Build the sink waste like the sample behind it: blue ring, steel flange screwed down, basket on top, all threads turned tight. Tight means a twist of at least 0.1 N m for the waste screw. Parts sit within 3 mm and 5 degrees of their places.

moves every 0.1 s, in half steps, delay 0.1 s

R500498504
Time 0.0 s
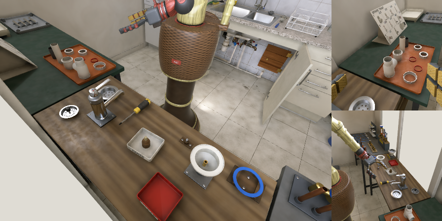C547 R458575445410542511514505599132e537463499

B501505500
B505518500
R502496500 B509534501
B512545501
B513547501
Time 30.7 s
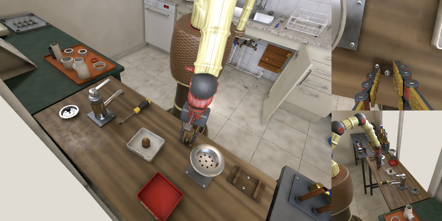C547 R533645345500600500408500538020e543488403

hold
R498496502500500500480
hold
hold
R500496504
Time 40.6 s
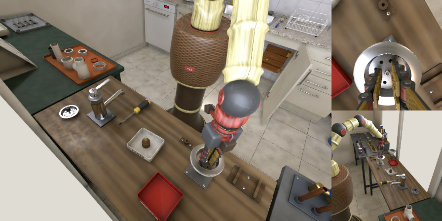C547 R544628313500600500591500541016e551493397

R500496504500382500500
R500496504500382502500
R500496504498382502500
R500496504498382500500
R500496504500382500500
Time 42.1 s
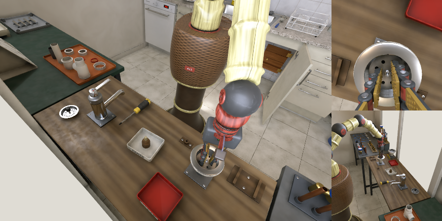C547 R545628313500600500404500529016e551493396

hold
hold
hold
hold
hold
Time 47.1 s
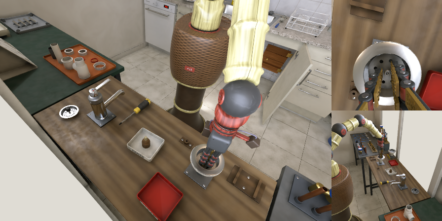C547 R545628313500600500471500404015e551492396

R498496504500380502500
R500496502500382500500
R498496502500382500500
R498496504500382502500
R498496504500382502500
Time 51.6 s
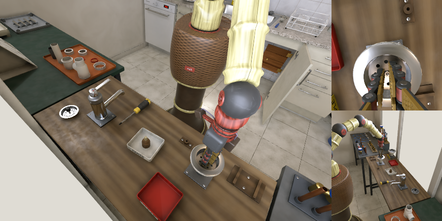C547 R544629313500600501579500561007e551493396

R498496504498618498500
R498496504500618498500
R498496504500620500500
R500496504500620500500
R500496504498618500500
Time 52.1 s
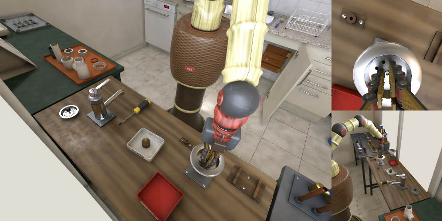C547 R544629313500600501592500462007e551493396

R500496504498618500500
R500496504500618500500
R500496504500618498500
R500496504500618498500
R500496504500618500500
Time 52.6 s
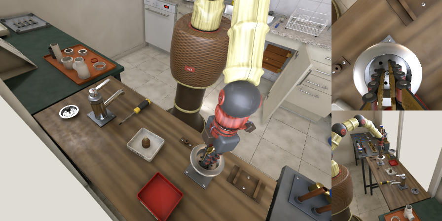C547 R545629313500600500514500401007e551493396

R500496502500618500500
R500496502498618500500
R500496502498618500510
R500494502498618500509
R498494502500612498500
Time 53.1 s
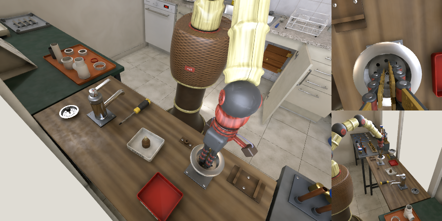C547 R545629313500600500422500438007e551493396

R498494502500574498500
Re501506488
hold
hold
hold
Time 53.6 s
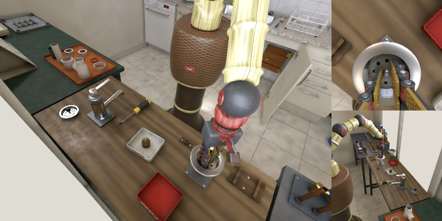C547 R545628313500600500401500487016e551493396

R500496504
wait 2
R500494504498454502500
R498494504498408502500
R498494504500384500500
R498496504500382500500
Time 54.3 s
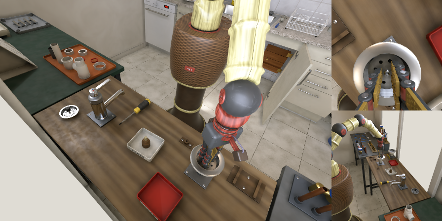C547 R545628313500600500410499457016e551492396

R498496504500382500500
R500496504500382502500
R498494504500382502500
R500496502500382500500
R498496502500382500500
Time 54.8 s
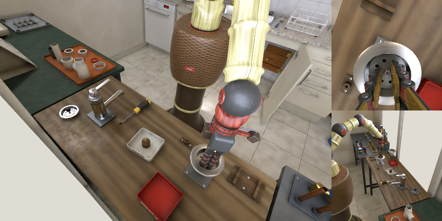C547 R545628313500600500491500400016e551492396

R498496502500382500500
R498496502500382500500
R498496502500382500500
R500496504498380502500
R500494502498380502500
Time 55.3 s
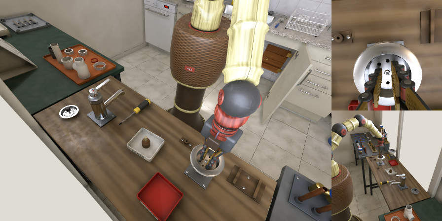C547 R544628313500600501582500442016e551493396

R500494502500382500500
R498496502500382500500
R498498502500382500500
R500496502500382502500
R500496504500382502500
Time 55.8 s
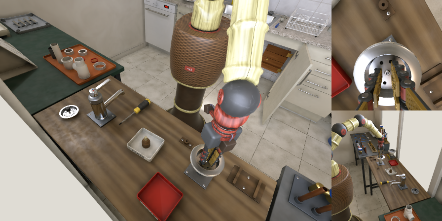C547 R544628313500600500591500542016e551493396

R500496504498382500500
R500496504500382500500
R500496502500382502500
R500496502500382502500
R500496504500382500500
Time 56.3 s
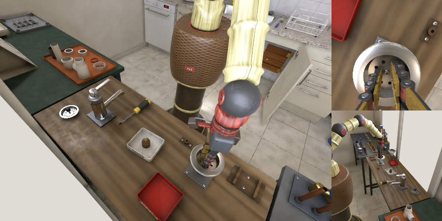C547 R544628313500600500510500600016e551493396

R500498504500382500500
R500498504498382500500
R502500504498382500500
R500498504500388500500
R500500504500428500500
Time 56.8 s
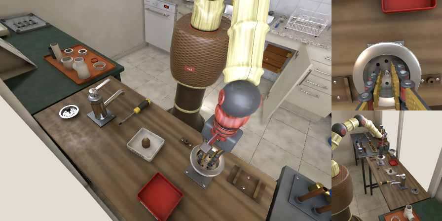C547 R545628313500600500419500559016e551493396

R500500502500470500500
hold
R498498504500500500484
hold
R498498504498502500500
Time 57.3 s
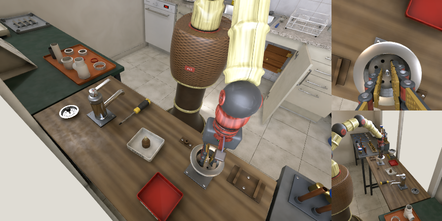C547 R545628313500600501404500529016e551493396

hold
hold
hold
hold
hold
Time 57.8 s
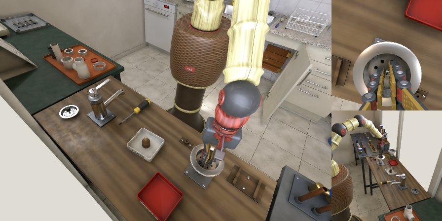C547 R545628313500600500404500530008e551493396

R500498504500508500500
R500498502500546500500
R498498502500588500500
R498498502500612498500
R498498504500618498500
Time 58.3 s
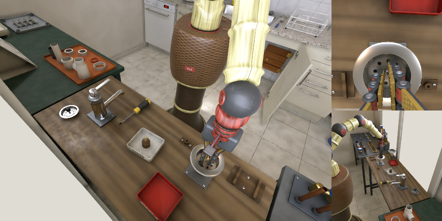C547 R545628313500600500424500565006e551493396

R498498504500620500500
R498498504500618500500
R498498504500618500500
R498498504500618498500
R498496504500618498500
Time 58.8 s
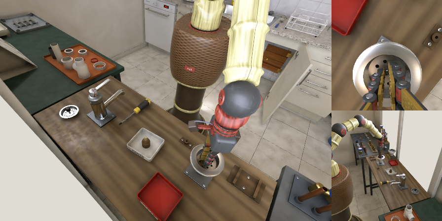C547 R544629313500600500518500598006e551493396

R498496504500618498500
R498496504500620498500
R500496504500620498500
R500496504500618498500
R500496504500618500500
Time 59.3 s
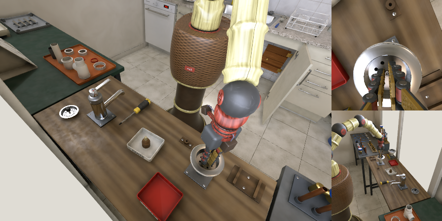C547 R544629313500600500594500533006e551493396

R500496504500618498500
R500496504500618498500
R500496504500618498500
R500496504500618500500
R500496504500618500500
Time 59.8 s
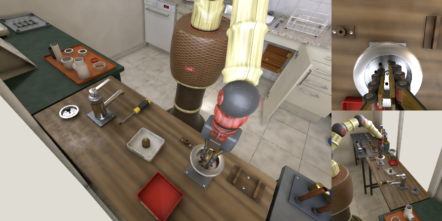C547 R544629313500600500577500436006e551493396

R500496504500618500500
R500496502498620498500
R500496502498620498500
R500496502498618500500
R500496502500618500500
